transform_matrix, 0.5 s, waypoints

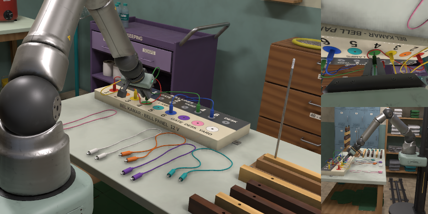R 667 282 77, 64 18 -74, -28 96 0, 11. Camera -323 -643 573, 70 60 -37, 67 -74 6
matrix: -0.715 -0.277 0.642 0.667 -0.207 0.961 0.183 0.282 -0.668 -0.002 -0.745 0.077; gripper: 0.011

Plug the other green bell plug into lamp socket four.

matrix: -0.715 -0.277 0.642 0.666 -0.207 0.961 0.183 0.282 -0.667 -0.002 -0.745 0.056; gripper: 0.000
